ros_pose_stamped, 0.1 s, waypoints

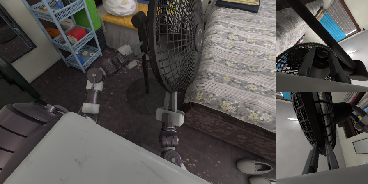R 420 21 713, 66 30 68, 8 88 -46, 20. L 629 232 725, 88 -46 12, 13 46 88, 38. Camera 117 31 1108, 50 24 -83, 43 -90 0
right_pose: {position: {x: 0.4201, y: 0.0207, z: 0.7133}, orientation: {x: -0.211, y: 0.337, z: -0.120, w: 0.910}}
right_gripper: {position: 0.0200}
left_pose: {position: {x: 0.6287, y: 0.2324, z: 0.7249}, orientation: {x: 0.470, y: 0.470, z: 0.220, w: 0.714}}
left_gripper: {position: 0.0381}

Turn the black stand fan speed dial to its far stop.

right_pose: {position: {x: 0.4189, y: 0.0218, z: 0.7156}, orientation: {x: -0.216, y: 0.334, z: -0.122, w: 0.909}}
right_gripper: {position: 0.0000}
left_pose: {position: {x: 0.6290, y: 0.2326, z: 0.7259}, orientation: {x: 0.480, y: 0.478, z: 0.201, w: 0.708}}
